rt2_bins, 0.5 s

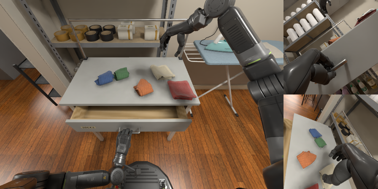R 575 -131 1112, 5 8 -100, 57 82 9, 56, tips 15 12 124, 21 82 125, 4 82 125, -12 83 121, -28 85 109. L 338 68 717, 80 -14 -58, -56 12 -82, 1, tips 16 -36 124, 21 -54 126, 4 -52 125, -12 -49 122, -28 -50 109. Base. Head 0 49. Camera 88 -1 1387, 63 0 -77, 0 -100 0

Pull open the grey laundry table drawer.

0 128 128 128 128 128 128 107 128 128 128 128 128 128 128 128 128 128 128 128 128 128 128 95 129 128 128 128 128 255 128 128 128 128 128 128 128 128 128 128 128 128 128 128 128 128 128 128 128 128
